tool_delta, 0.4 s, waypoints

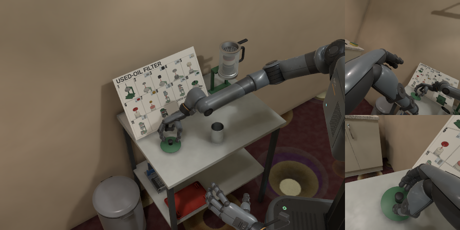R -78 1208 1041, -9 87 -49, -98 -1 18, 44, tips 16 16 124, 26 76 124, 6 77 125, -13 40 67. L 123 987 617, -8 31 95, 93 38 -4, 96, tips 17 13 122, 29 -106 123, 6 -107 125, -18 -107 121. Base. Camera 1978, -4 71 70, 100 6 0

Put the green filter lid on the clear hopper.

R499500506500500500501t500501500i500499500m500499500r500500500 L500500500 B500500500
